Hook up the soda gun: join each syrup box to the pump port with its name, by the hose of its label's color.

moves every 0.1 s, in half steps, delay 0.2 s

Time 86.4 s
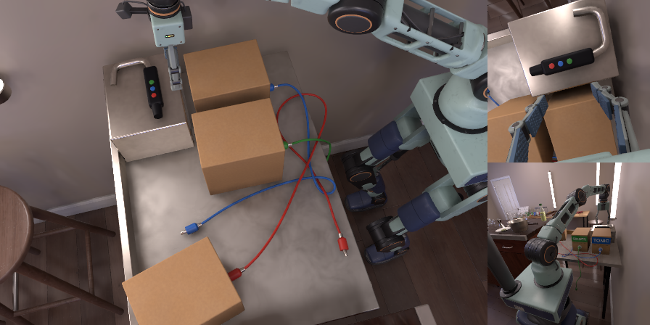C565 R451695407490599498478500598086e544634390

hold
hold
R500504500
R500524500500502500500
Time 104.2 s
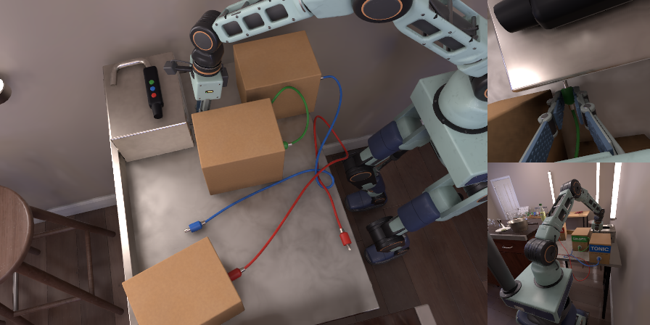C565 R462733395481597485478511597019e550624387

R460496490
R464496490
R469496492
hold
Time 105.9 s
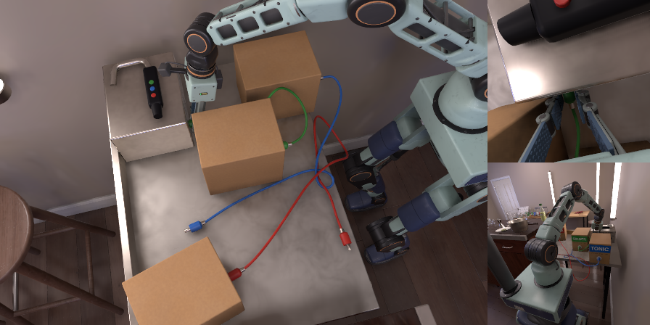C565 R460734394481597485479511597029e549625386

R507462506
R509436507500498500500
R508418505
R503408503502496499500
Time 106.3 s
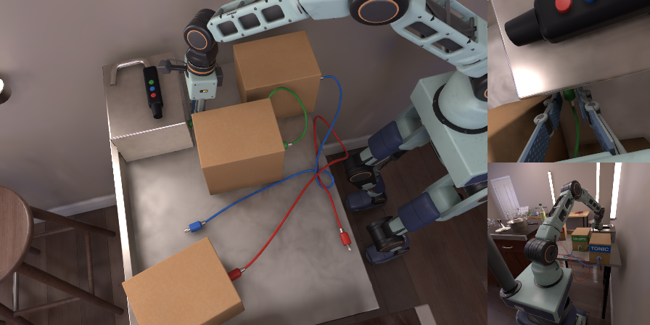C565 R461728395481597485478511597029e552621387

R500402500504494499500
R500404489504494499500
R501410474504494499500
R501422451502494499500
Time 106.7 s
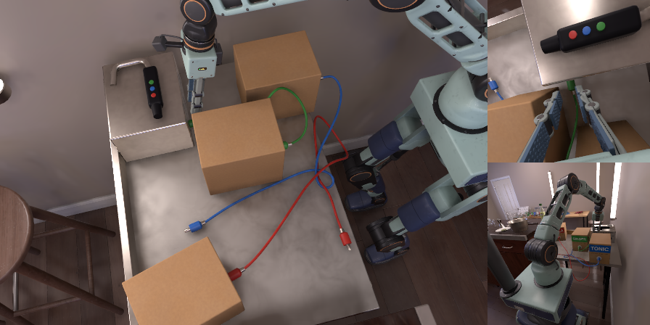C565 R461710395482597486475509596029e556616386

R500444427502494499500e511490462
R500468408504494499500
R499488400504494499500
R499504402502496499500
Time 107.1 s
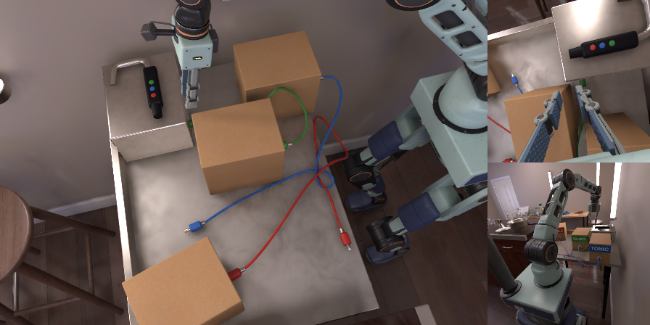C565 R462693385483598487471507595029e560612381

R499518402503496501500
R500530404503494501500
R500544410502494499500
R498558422502494499500
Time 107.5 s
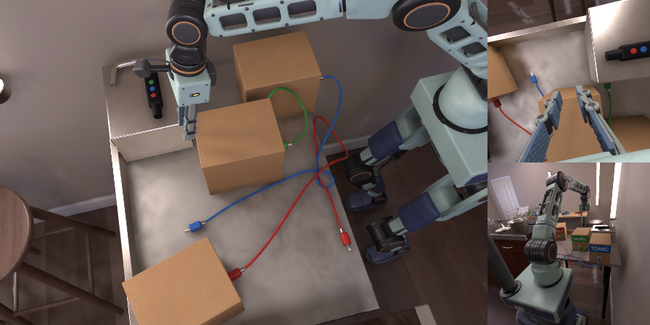C565 R461693363483598489468505595029e560613371

R498568428503494501500
R501574435503496501500
R501578440502496499500
R500580444502494499500
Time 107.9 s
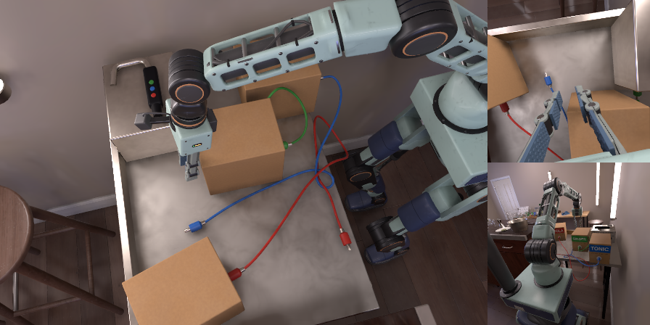C565 R461707343484598491463502593029e557620361

R499578447
R501568452501496502500
R498554462
R500530477501498502500
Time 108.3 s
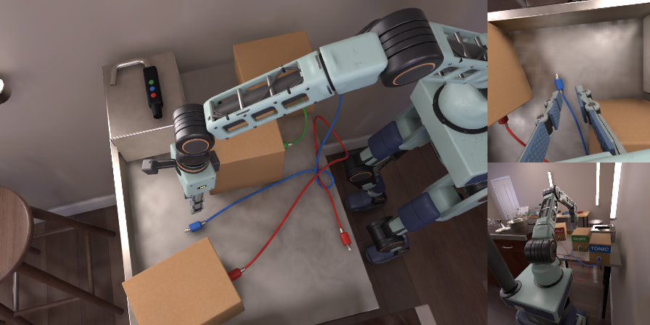C565 R462725331485599492460501592029e553628354

R501512491
R500502500500500500500
hold
hold
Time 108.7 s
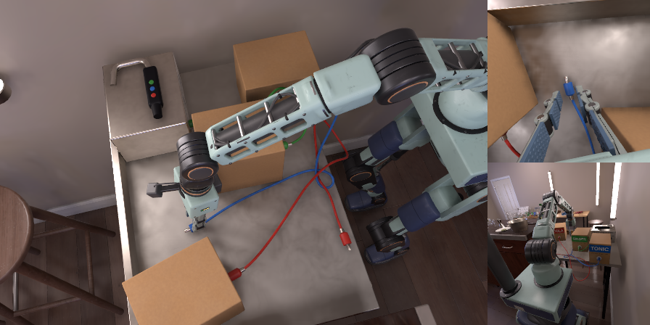C565 R461731327484598493459500591029e553631352

R500516500
R497534499
R497542499
R499538498
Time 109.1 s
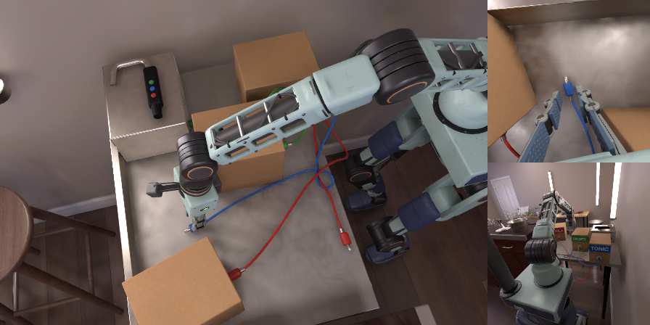C565 R461733327484598493459500591029e551633352

R500534500
R500530500
R500518500
hold
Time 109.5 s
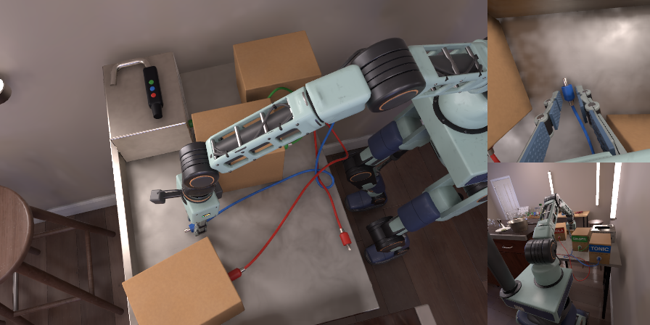C565 R461741327484599493459500591029e550636351

R500500500
R500500500500500500471
hold
hold
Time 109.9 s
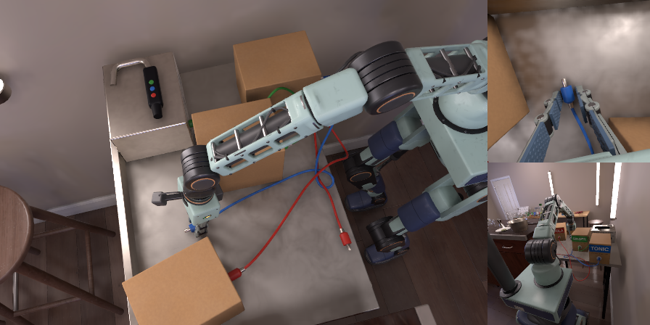C565 R461743327484598493459500591029e549637351

hold
hold
hold
hold
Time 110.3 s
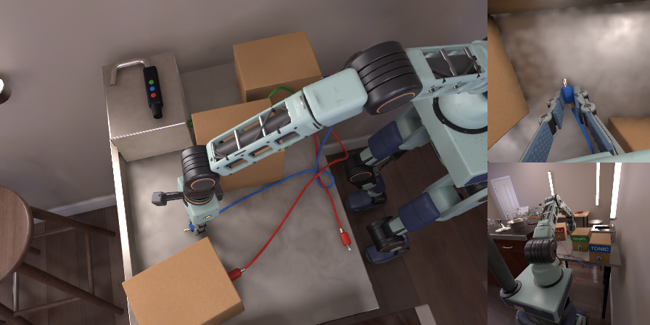C565 R461743327484598493459500591019e549637351

hold
R500472500
R502444499
R511420500
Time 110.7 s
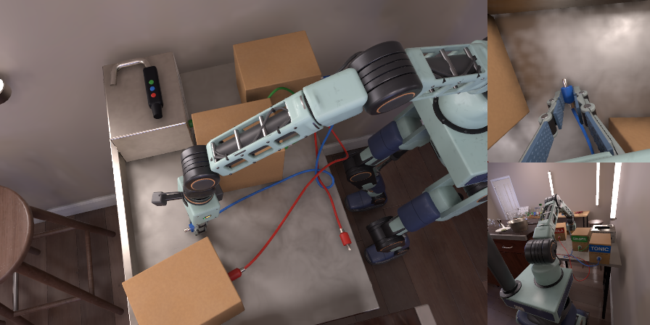C565 R461741327484598493459500591019e550635351

R519412499500502500500e532452499
R525404499500504500500
R535404502501506497500
R547408510501508497500
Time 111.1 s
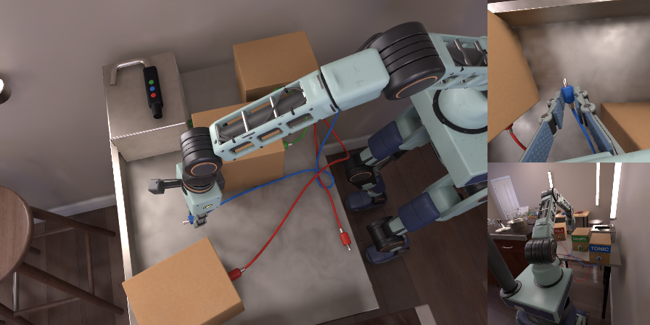C565 R465722327483598493460500592019e557624352

R558416517501508497500
R569424523501510497500
R575430527500510496500
R579436532500510496500
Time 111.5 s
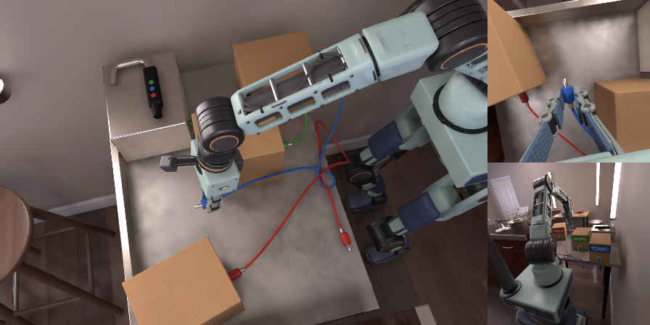C565 R477703330484598494466500594019e571610355

R580440536502510495500
R577446546502512495500
R571452559502512495500
R561464577502512495500
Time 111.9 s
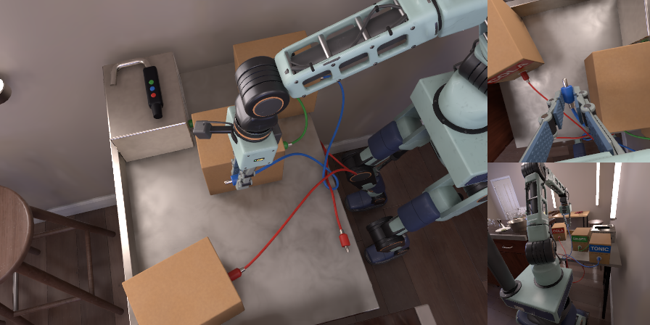C565 R492690336485599495473501596019e583600361

R547480589502512493500
R531496599502512493500
R516508605502510495500
R510514605502508495500
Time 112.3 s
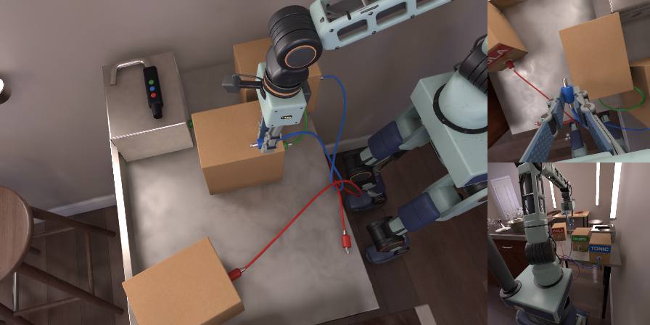C565 R505684357488599497483501599019e597591372

R505516605502508495500
R494516603500506496500
R479520598501504497500
R449522581
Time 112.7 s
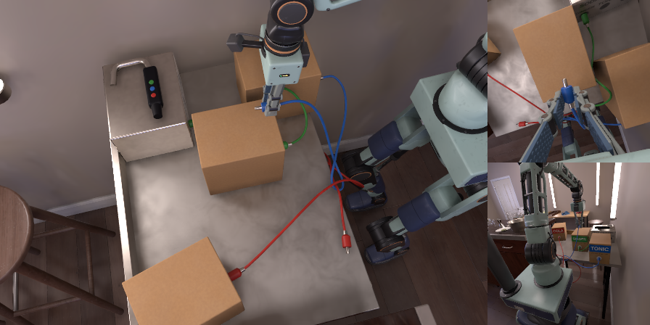C565 R506687380491600498489501599019e596591377

R423522557501496504500e424532490
R405524536502490506500
R399522521500490506500
R400528519501490508500
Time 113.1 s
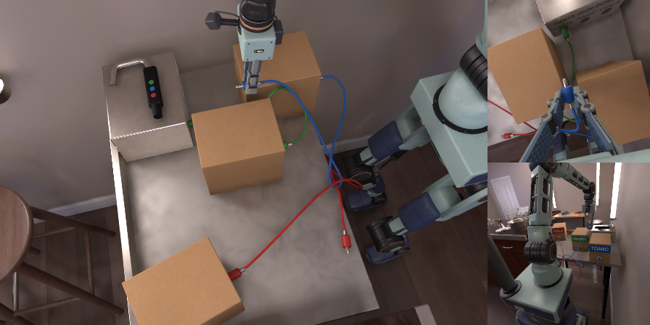C565 R491692394491600498486501599019e580598376

R408540522501490508500
R428560529501492508500
R450578538
R465588543503498507500
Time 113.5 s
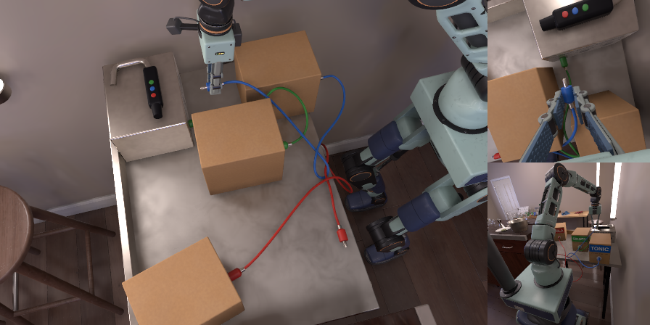C565 R472702399488599498479500598019e563610378

R474592544505500507500
R482592537505500502500
R485590529504498500500
R487570518505498502500
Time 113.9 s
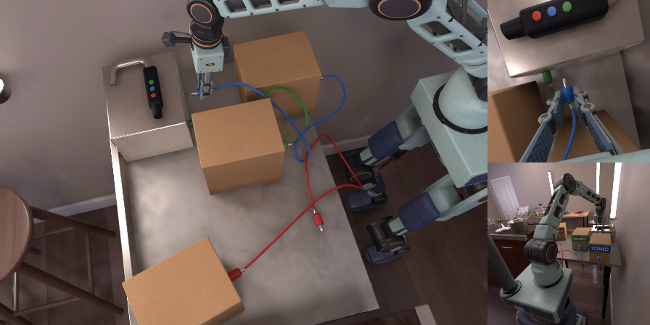C565 R466719408485599500479497598019e556617382

R490548508
R494526500
R496510501
hold
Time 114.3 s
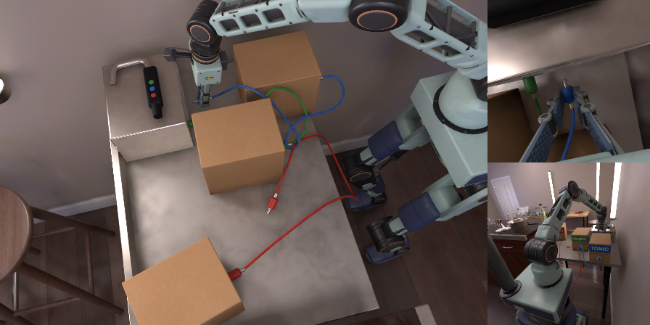C565 R464733411485599502478494597019e549625383

hold
hold
hold
hold
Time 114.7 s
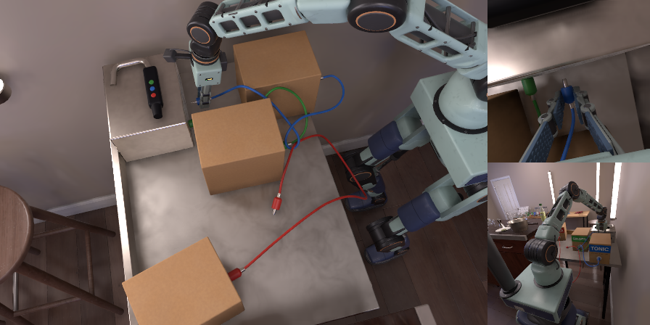C565 R464733411485599502478494597019e549625383

hold
hold
hold
hold
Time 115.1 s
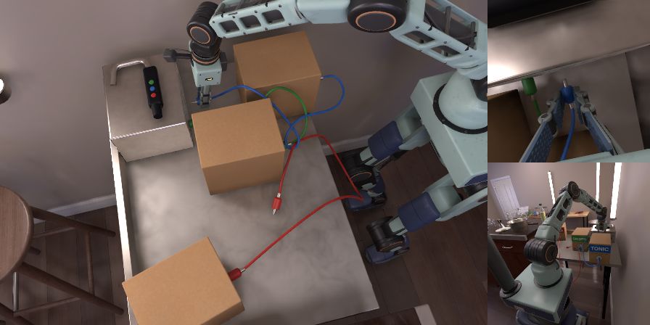C565 R464733411485599502478494597019e549625383

R494504507
R487506511
R484504508
R481502501
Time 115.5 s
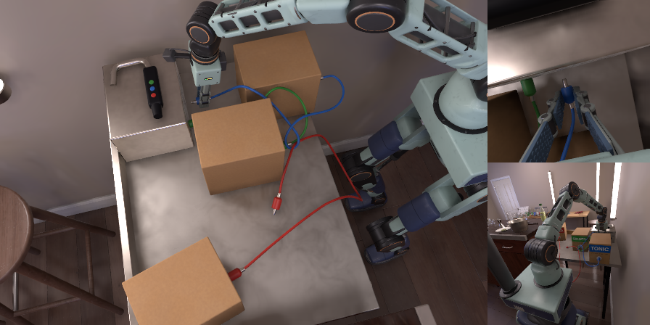C565 R463733412485599502478494597019e548626384

R480502499
R480504499
R480502497e490516497
R474500495e488520496
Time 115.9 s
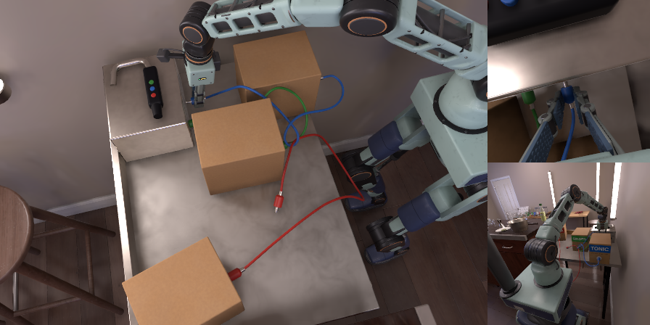C565 R459733412485599502478494597019e546629384

R465500492e487524499
R460500490
R464500490
R471500492
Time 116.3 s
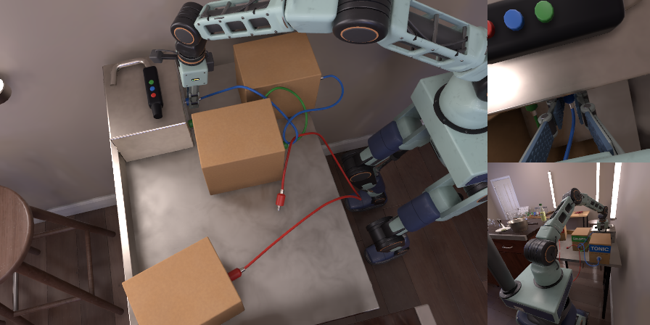C565 R456733411487599503478495597019e544633384

hold
hold
hold
R483502494
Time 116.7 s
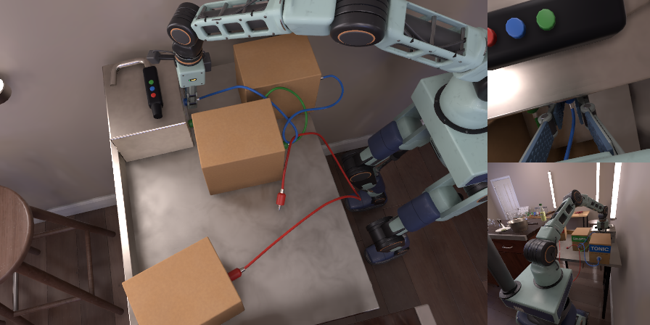C565 R455733411488599503478495597019e543635384

R492502495
R499504496
R504504499
hold
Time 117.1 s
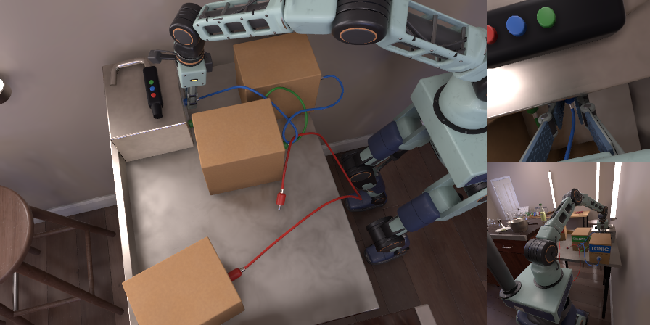C565 R455733411485599503478494597019e544633384

hold
hold
hold
hold
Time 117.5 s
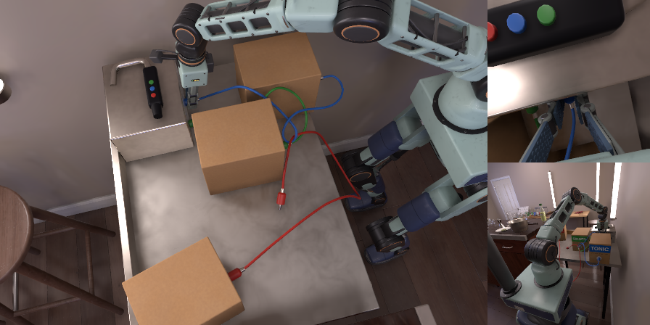C565 R455733411484599503478494597019e545632384

R504504499497500499510
hold
hold
hold
R500496500
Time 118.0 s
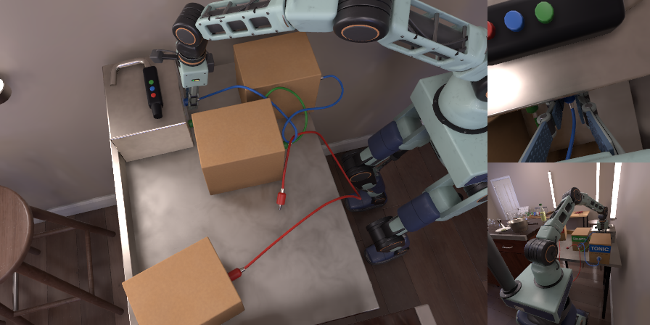C565 R456734411485599502478495598030e544632384

R504476500
R508450499500498500500
R513424495499492498500
R516410492498486494500
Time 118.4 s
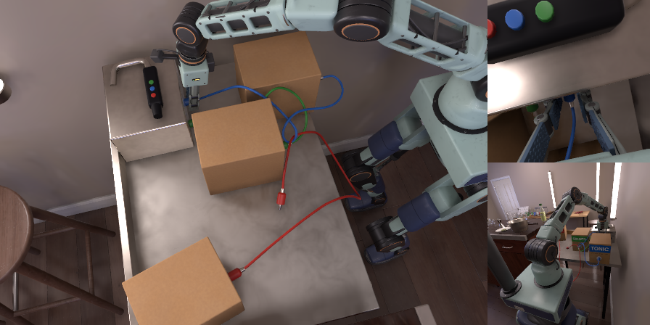C565 R457730411484599502478495597029e546629384

R518402487497482493500
R525402480498478490500
R534410466500474489500
R547426450501470487500
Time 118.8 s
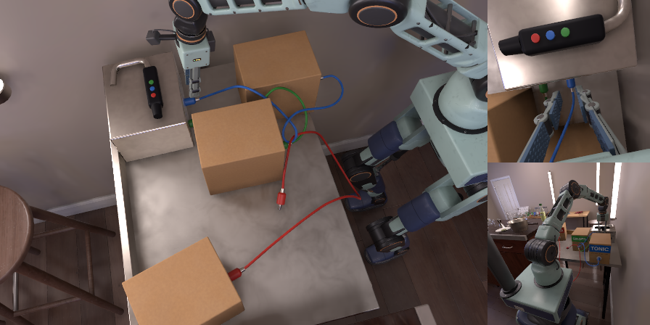C565 R460710408488599499467497594029e552621385

R558444438505468485500
R563460429508470486500
R567470423508470486500e544462453
R568478421508470488500
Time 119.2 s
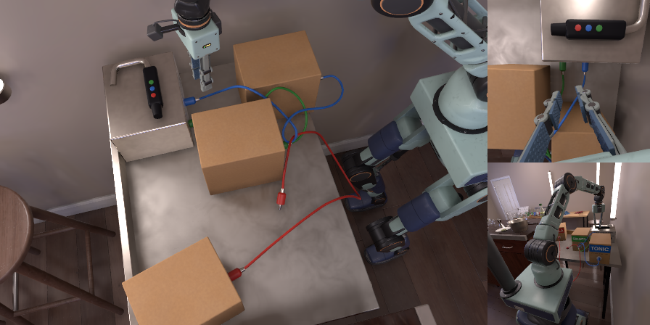C565 R471695397497600500447499584029e560612379

R568484419510470488500
R565488418510470488500
R563492417508472488500
R560498415509472490500
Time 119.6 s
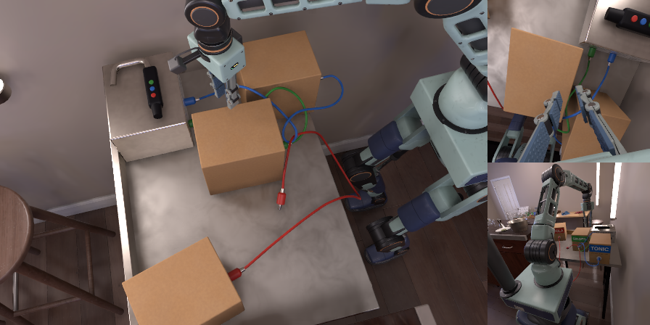C565 R484691382504600506431498572029e568606372

R559502412512472491500
R559504412512474491500
R556512410510474492500
R554522416510474492500
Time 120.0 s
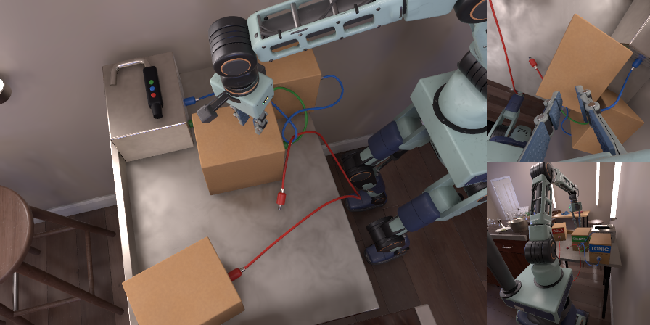C565 R500690360509598517415499553029e579601363

R546542425511476494500
R537566439511478494500
R522588457509482495500
R508598476507486495500e478532459
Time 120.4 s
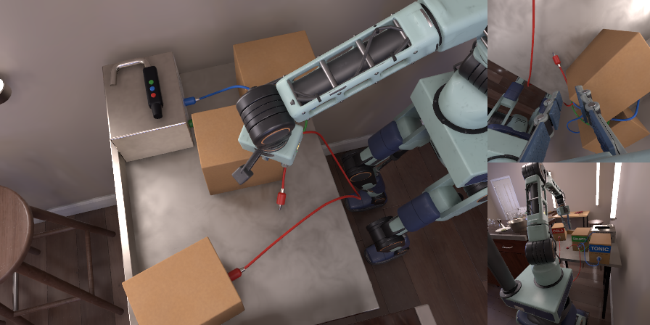C565 R510695345509596526407499537029e582602357

R502604489506488498500e474536461
R500600494504490499500e474538465
R499582496504492499500e477532472
R497560497503494501500
